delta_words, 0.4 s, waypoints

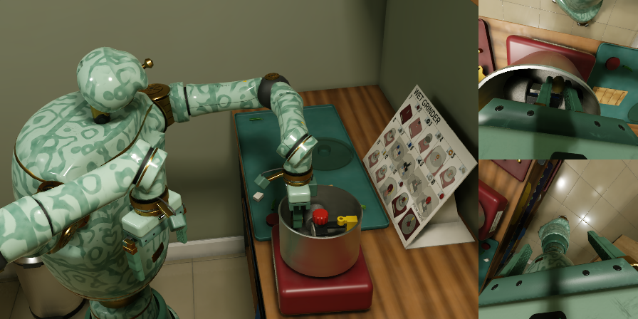R -194 763 800, 1 100 0, -60 0 -80, 110. L 86 901 1047, -1 100 1, -4 -1 100, 23. Base. Camera 1091, -3 57 82, 100 6 0

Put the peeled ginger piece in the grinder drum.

R right 0 ccw 1 L down 28 tipaway 0 close 3 B500500500
